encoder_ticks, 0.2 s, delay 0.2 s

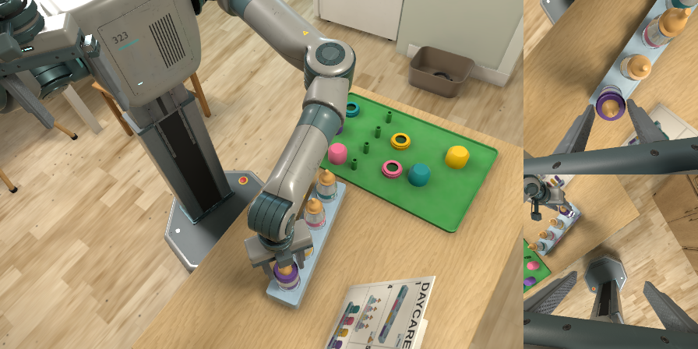R joints 135 49 -84 128 -42 100 -64, 338 -218 545, 0 1 -100, -50 -87 -1, 128. L joints 82 2 -93 69 84 -84 -134, 655 -77 138, 0 0 -100, 37 93 0, 62. Torso joints 855. Base. Camera 946 -227 998, -51 26 -82, 63 76 -14
3581,2603,1091,3506,1571,3191,1316,128,2983,2070,984,2835,3004,1095,521,62,855,0,0,2048

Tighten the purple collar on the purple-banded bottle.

3581,2603,1091,3506,1570,3191,1316,128,2968,2071,1009,2838,2978,1076,1231,62,855,0,0,2048
